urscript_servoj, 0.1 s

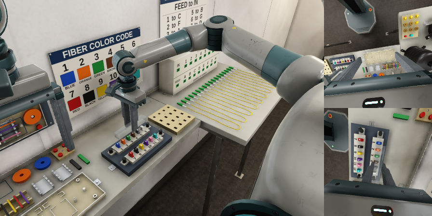R joints 97 27 -105 94 -85 79 -26, 635 -120 77, 0 -1 -100, 100 3 0, 28. L joints 126 53 -97 122 119 -97 70, 453 260 316, 0 0 -100, 0 100 0, 128. Torso joints 745. Base. Camera 98 319 627, 54 -63 -56, -76 -65 0
servoj([1.6980, 0.4753, -1.8247, 1.6446, -1.4779, 1.3713, -0.4511]) # right
rq_move(199) # right
servoj([2.1913, 0.9205, -1.7002, 2.1276, 2.0796, -1.6843, 1.2132]) # left
rq_move(0) # left
set_torso([0.745])
set_base([0.000, 0.000, 0.0000])

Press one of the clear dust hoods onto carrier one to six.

servoj([1.6840, 0.4530, -1.8246, 1.6629, -1.4874, 1.3591, -0.4090]) # right
rq_move(219) # right
set_base([0.000, 0.000, 0.0002])
